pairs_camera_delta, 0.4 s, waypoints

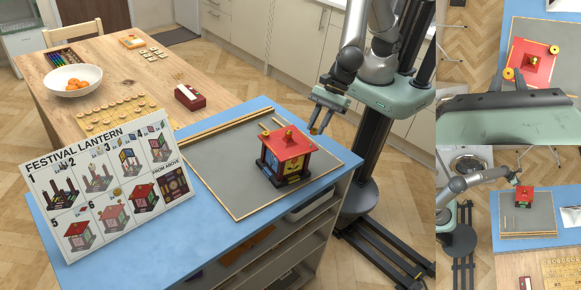R 301 -51 1059, -38 89 25, -72 -45 53, 24. Base. Camera 858, 1 -76 -65

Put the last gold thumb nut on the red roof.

position x=+0 y=+9 z=+8 rotation rx=+0.0 ry=+0.0 rz=+0.1 grip=-24 | base forward=+0 left=+0 turn_left=+0.0
